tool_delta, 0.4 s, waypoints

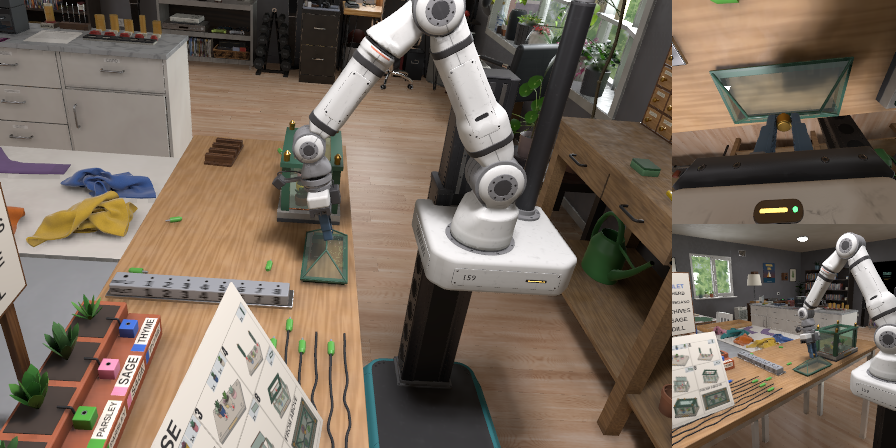R 33 652 1085, 25 97 -1, 2 0 100, 19. Base. Camera 733, 4 50 86, 100 -8 0

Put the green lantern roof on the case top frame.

R470520366499500499490
